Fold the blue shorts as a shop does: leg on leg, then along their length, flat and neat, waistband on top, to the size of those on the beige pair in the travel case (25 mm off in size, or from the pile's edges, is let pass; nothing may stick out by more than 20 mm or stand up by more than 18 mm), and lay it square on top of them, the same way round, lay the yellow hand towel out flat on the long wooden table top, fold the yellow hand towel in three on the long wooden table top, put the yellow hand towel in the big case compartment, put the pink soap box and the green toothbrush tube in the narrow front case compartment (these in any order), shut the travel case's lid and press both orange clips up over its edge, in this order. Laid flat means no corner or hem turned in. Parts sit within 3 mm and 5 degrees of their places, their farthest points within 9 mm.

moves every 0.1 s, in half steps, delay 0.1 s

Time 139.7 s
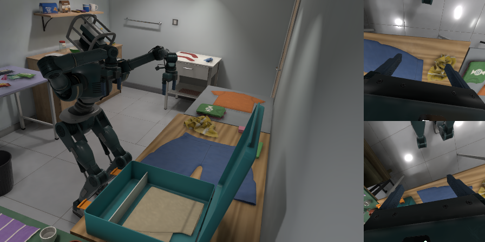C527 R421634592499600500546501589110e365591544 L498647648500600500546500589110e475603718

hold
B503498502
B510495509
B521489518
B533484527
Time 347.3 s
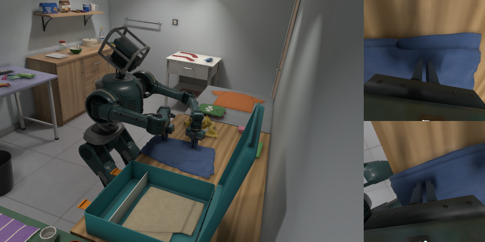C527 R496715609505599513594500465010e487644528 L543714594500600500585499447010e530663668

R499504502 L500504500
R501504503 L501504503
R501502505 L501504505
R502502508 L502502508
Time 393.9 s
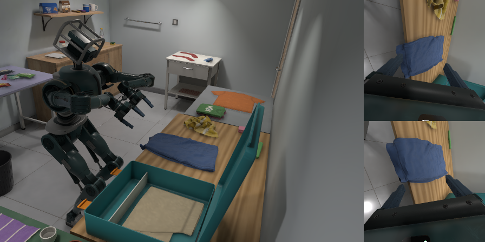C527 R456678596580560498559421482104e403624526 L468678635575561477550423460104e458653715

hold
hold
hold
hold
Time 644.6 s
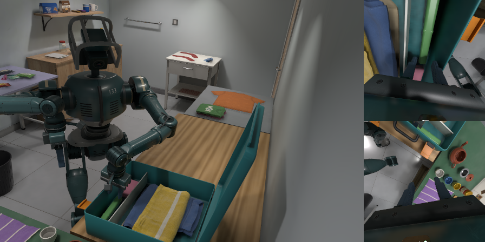C527 R407651453506599491543489410050e330606467 L454694464491598516407486533037e500639517

R500460500e500458500 L498460499e500458500
R500460500e500458500 L500460500e500460500
R500466500e500460500 L500464500e500462500
R500476500e498468499 L500476500e499470502
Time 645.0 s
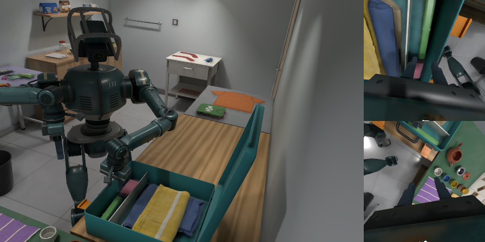C527 R407643453506599491543489410050e330598467 L454686464491598517407486533037e500631517

hold
R500498500
R500498500 L500500500
R500494500 L500494500
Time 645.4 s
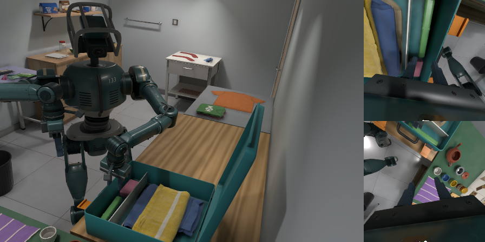C527 R407641453506599491543489410050e330594467 L454684464491598517407486533037e500627517

R500492500e500492500 L500490500e502490501
R500492500e500490500 L500490500e502488501
R500492500e500488500 L500490500e500490500
R500492500e500490500 L500492500e500492500
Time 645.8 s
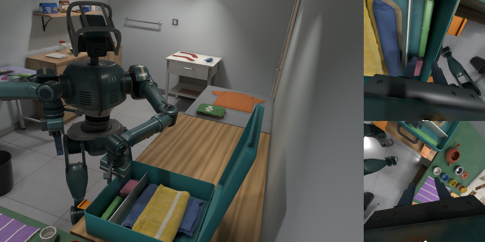C527 R407639453506599491543489410050e330592467 L454682464491598516407486533037e500625517

R500490500e500490500 L500490500e500490500
R500490500e500490500 L500490500e500490500
R500490500e500490500 L500490500e502490501
R500490500e500492500 L500492500e501492503
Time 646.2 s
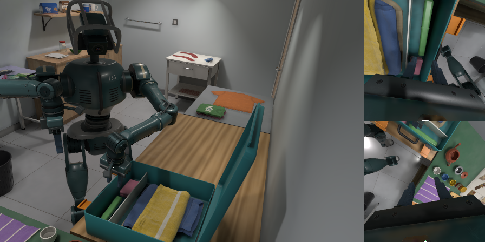C527 R407637453506599491543489410050e330590467 L454680464491598517407486533037e500623517

R500492500e500492500 L500492500e502492504
R500494500 L500494500e500492500
R500494500 L500494500
hold
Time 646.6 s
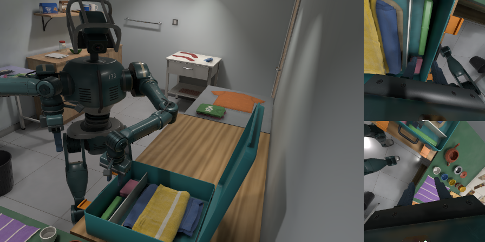C527 R407636453506599491543489410050e330589467 L454679464491598517407486533037e500622517

hold
hold
hold
L503480511496502500500
L509456524490504501504
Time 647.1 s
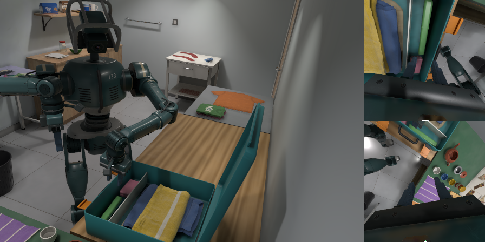C527 R407635453506599491543489410050e330588467 L454678464491598516407486534037e500621517

L519434538486504501500
L525424548486504501500
L529426553488498504500
L534436556494488510506
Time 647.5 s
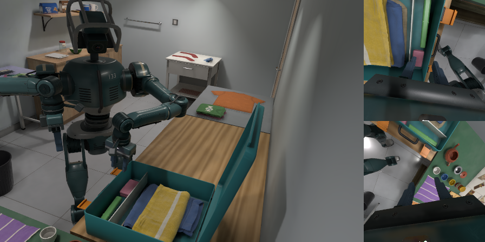C527 R407635453506599491543489410050e330588467 L457664472491599506408489537041e511616523

L547446554499476513500
L559452553502470515500
L567458548504466516500
L567464543506466518505
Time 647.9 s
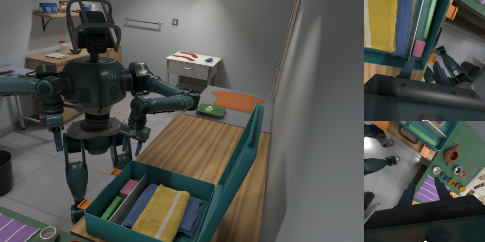C527 R407635453506599491543489410050e330588467 L468653484481598502404481521047e524613537

L562470536506468518500
L556472527507468519500
L550474519509470520500
L547478515511470521503
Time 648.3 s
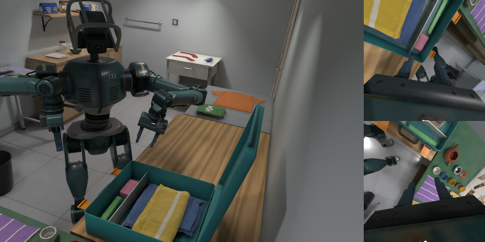C527 R407635453506599491543489410050e330588467 L480647490468595500405468497052e534613552

L544480513511470521500
L543480510511470521500
L540482508511472521500
L541482506511472521500
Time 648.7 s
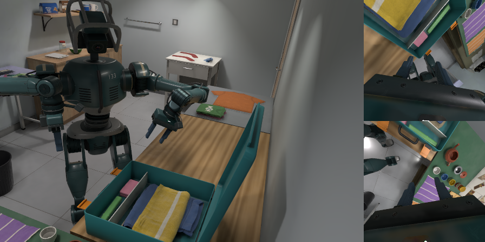C527 R407635453506599491543489410050e330588467 L490642493454589498414455475055e537613562

L540482503509470520500
L540484503509470520503
L538486502511472521500
L539486501511472521505
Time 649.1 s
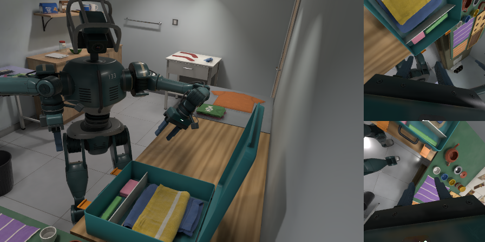C527 R407635453506599491543489410050e330588467 L497639494444582494427447457055e539614569

L540484499511470521500
L540484499511470521505
L540486499511470521500
L540488499511472521500
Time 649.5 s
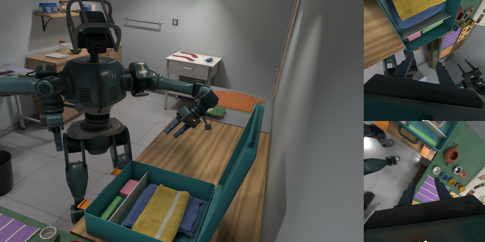C527 R407635453506599491543489410050e330588467 L506636494432572486450441437061e540614574

L542486500508472521500
L539486501508474521500
L528490501506482513500
hold
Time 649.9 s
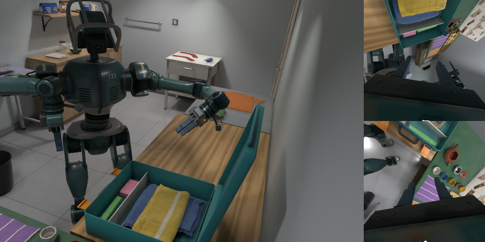C527 R407635453506599491543489410050e330588467 L515633494426563477472440425061e540615578

hold
hold
L518494502504490509503
L537488501506478520500
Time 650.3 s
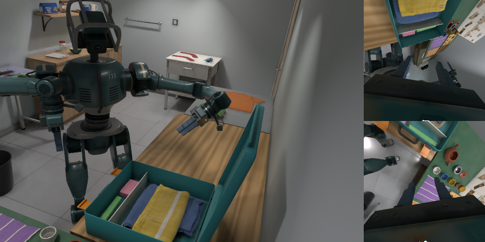C527 R407635453506599491543489410050e330588467 L515632494426562476474440424062e540615579

L548484501508472526500
L549484500508472526500
L548484499509474524500e500492516
L548484499507474523500e500494516
